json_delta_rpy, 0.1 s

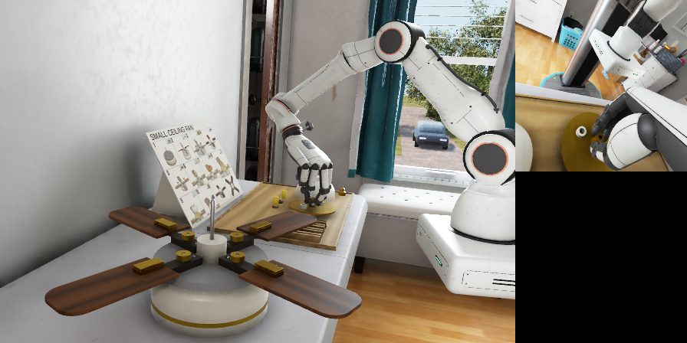R 452 -289 47, 0 1 -100, -72 69 1, 10, tips 22 50 176, 33 82 178, 9 80 177, -14 58 84, -30 58 76. Base. Camera 497 1046 432, 9 -97 -23, -99 -10 5

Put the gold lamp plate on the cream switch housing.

{"arm": {"position": {"x": -0.4, "y": -0.1, "z": 9.2}, "grip": 0.00, "thumb": {"thumb_x": -0.9, "thumb_y": 0.9, "thumb_z": -0.7}, "ring": {"ring_x": -0.5, "ring_y": 0.4, "ring_z": -1.3}, "little": {"little_x": -0.3, "little_y": 0.5, "little_z": -1.4}}}
